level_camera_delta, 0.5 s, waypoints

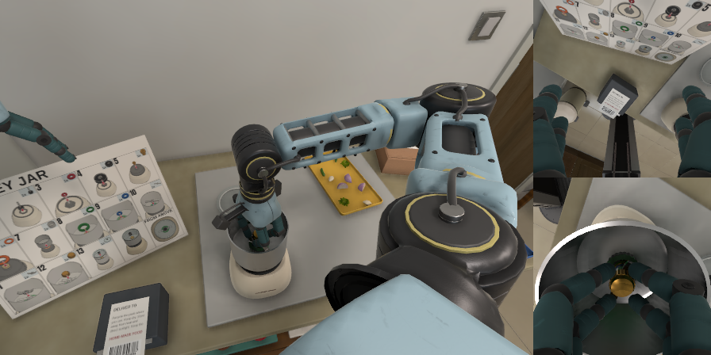R -16 476 293, 0 100 0, -65 0 76, 12, tips 18 -14 131, 19 14 131, -19 14 131, -19 -14 131. L -381 278 279, 0 100 0, 69 0 72, 112, tips 19 66 131, 19 -66 131, -19 -66 131, -19 66 131. Base. Head -46 46. Camera 659, 0 72 69, 100 0 0

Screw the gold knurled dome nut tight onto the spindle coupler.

R500500500500425500489t500505500i500494500m500495500r500505500 L500500500 B500500500
